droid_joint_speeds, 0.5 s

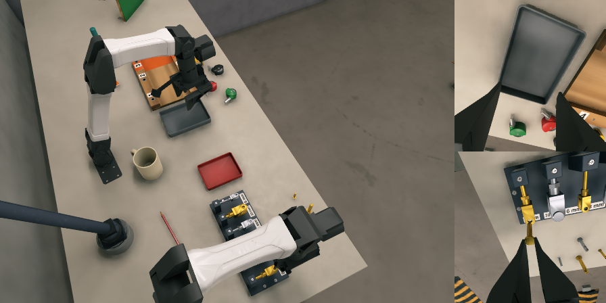R joints -7 9 92 74 90 0, 349 -335 951, 10 -1 -100, 12 99 1, 13. L joints 1 23 79 77 90 3, 398 292 931, 2 0 -100, -4 100 0, 75. Camera 178 -439 1779, 24 47 -85, 85 -52 -4

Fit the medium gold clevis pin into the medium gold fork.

[0.00, 0.00, 0.03, -0.04, -0.01, -0.01, 0.86, 0.00, 0.00, 0.00, 0.00, 0.00, 0.00, 0.00]
